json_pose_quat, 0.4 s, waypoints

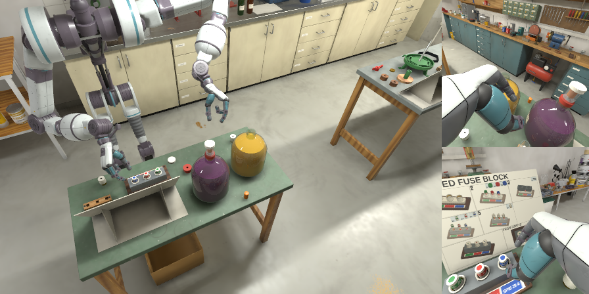R 517 -64 118, 37 43 -83, 78 -63 2, 29, tips 21 24 153, 22 92 154, 9 55 93. L 540 422 305, 53 -41 -74, -62 -78 -1, 23, tips 21 -27 154, 22 -88 155, 8 -54 93. Base. Camera 1442 -16 1185, -60 31 -74, 45 89 1
{"right": {"position": [0.517, -0.064, 0.118], "rotation": [0.116, -0.861, -0.414, -0.272], "gripper": 0.029, "thumb": [0.021, 0.024, 0.153], "index": [0.022, 0.092, 0.154], "middle": [0.009, 0.055, 0.093]}, "left": {"position": [0.540, 0.422, 0.305], "rotation": [0.114, 0.882, -0.307, 0.338], "gripper": 0.023, "thumb": [0.021, -0.027, 0.154], "index": [0.022, -0.088, 0.155], "middle": [0.008, -0.054, 0.093]}, "base": [0.000, 0.000, 0.000]}

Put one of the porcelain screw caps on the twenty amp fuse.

{"right": {"position": [0.466, -0.133, 0.118], "rotation": [0.050, -0.799, -0.586, -0.120]}, "left": {"gripper": 0.024, "thumb": [0.021, -0.028, 0.154], "middle": [0.008, -0.055, 0.093]}}
